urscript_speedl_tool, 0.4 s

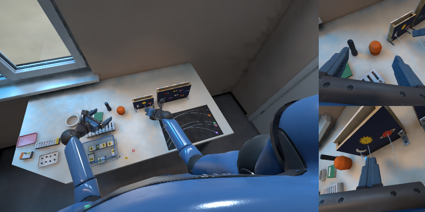R -88 829 506, -57 58 58, 79 58 20, 0. L -338 725 404, 30 51 80, 88 17 -44, 94. Base. Head -16 57. Camera 893, 0 84 54, 100 0 0

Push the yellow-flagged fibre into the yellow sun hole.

speedl(in_tool([0.002, -0.003, 0.003, 0.00, 0.00, 0.00]), a=5) # right
rq_move(255) # right
speedl(in_tool([0.000, 0.000, 0.000, 0.00, 0.00, 0.00]), a=5) # left
rq_move(0) # left
set_base([0.000, 0.000, 0.000])
set_head([0.00, 0.00])
